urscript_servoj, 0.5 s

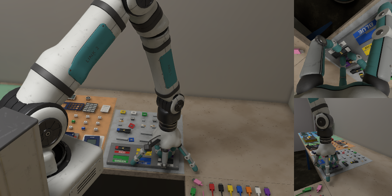R joints 20 43 116 1 20 -42, 482 -150 13, 0 1 -100, 94 35 0, 24, tips 0 -20 132, 106 -34 135, 12 16 133, -12 16 132, -107 -35 134. Torso joints 736. Base. Camera -356 -451 822, 77 35 -53, 44 -90 4
servoj([0.3459, 0.7557, 2.0309, 0.0174, 0.3573, -0.7244])
rq_move(217)
set_thumb([0.000, -0.020, 0.132])
set_index([0.106, -0.034, 0.135])
set_middle([0.012, 0.016, 0.133])
set_ring([-0.012, 0.016, 0.132])
set_little([-0.107, -0.035, 0.134])
set_torso([0.736])
set_base([0.000, 0.000, 0.0000])

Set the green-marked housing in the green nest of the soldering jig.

servoj([0.2947, 0.7671, 1.9200, -0.0467, 0.4813, -0.6397])
rq_move(215)
set_index([0.108, -0.035, 0.134])
set_middle([0.012, 0.017, 0.133])
set_ring([-0.012, 0.017, 0.133])
set_little([-0.111, -0.036, 0.130])
